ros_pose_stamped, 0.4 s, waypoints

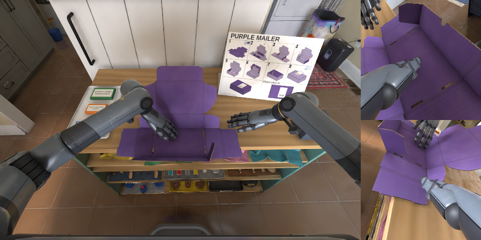R 505 -310 873, -5 -9 -99, 41 91 -11, 28, tips 58 103 74, 33 143 96, 6 153 101, -22 144 97. L 500 123 870, -9 34 -94, -3 94 34, 29, tips 58 -103 74, 33 -143 96, 6 -153 101, -22 -144 97. Base. Head 0 53. Camera 122 -1 1465, 61 0 -79, 0 -100 0
right_pose: {position: {x: 0.5053, y: -0.3104, z: 0.8732}, orientation: {x: -0.211, y: -0.976, z: 0.051, w: 0.016}}
right_gripper: {position: 0.0284}
right_thumb: {thumb_x: 0.0580, thumb_y: 0.1032, thumb_z: 0.0740}
right_index: {index_x: 0.0333, index_y: 0.1428, index_z: 0.0961}
right_middle: {middle_x: 0.0056, middle_y: 0.1534, middle_z: 0.1009}
right_ring: {ring_x: -0.0219, ring_y: 0.1443, ring_z: 0.0969}
left_pose: {position: {x: 0.5000, y: 0.1232, z: 0.8696}, orientation: {x: 0.021, y: -0.984, z: -0.173, w: 0.044}}
left_gripper: {position: 0.0285}
left_thumb: {thumb_x: 0.0579, thumb_y: -0.1030, thumb_z: 0.0738}
left_index: {index_x: 0.0334, index_y: -0.1431, index_z: 0.0961}
left_middle: {middle_x: 0.0056, middle_y: -0.1529, middle_z: 0.1012}
left_ring: {ring_x: -0.0218, ring_y: -0.1438, ring_z: 0.0969}
base: {forward: 0.0000, left: 0.0000, turn_left: 0.000}
head: {pan: 0.000, tilt: 0.919}

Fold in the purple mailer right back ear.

right_pose: {position: {x: 0.5738, y: -0.2881, z: 0.8546}, orientation: {x: -0.212, y: -0.976, z: 0.051, w: 0.012}}
right_gripper: {position: 0.0279}
right_thumb: {thumb_x: 0.0581, thumb_y: 0.1032, thumb_z: 0.0742}
right_index: {index_x: 0.0332, index_y: 0.1426, index_z: 0.0967}
right_middle: {middle_x: 0.0056, middle_y: 0.1536, middle_z: 0.1008}
right_ring: {ring_x: -0.0218, ring_y: 0.1438, ring_z: 0.0972}
left_pose: {position: {x: 0.4977, y: 0.1289, z: 0.8591}, orientation: {x: 0.021, y: -0.976, z: -0.209, w: 0.055}}
left_gripper: {position: 0.0131}
left_index: {index_x: 0.0335, index_y: -0.1431, index_z: 0.0962}
left_middle: {middle_x: 0.0056, middle_y: -0.1377, middle_z: 0.1154}
